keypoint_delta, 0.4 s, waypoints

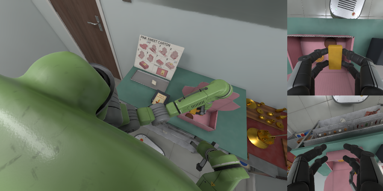R 320 608 23, 23 93 29, -77 0 64, 43, tips 19 -29 147, 18 30 147, -18 29 147, -18 -29 147. L 346 623 245, -2 100 0, -89 -2 46, 30, tips 19 23 146, 18 -23 146, -18 -23 146, -18 23 146. Base. Camera 1554, 0 87 49, 100 0 0

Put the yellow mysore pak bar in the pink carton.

R500500499497500504504500498i500500500m500501500r500500500 L578516453516500493490499507t500493498i500511497m500510497r500489496 B500500500
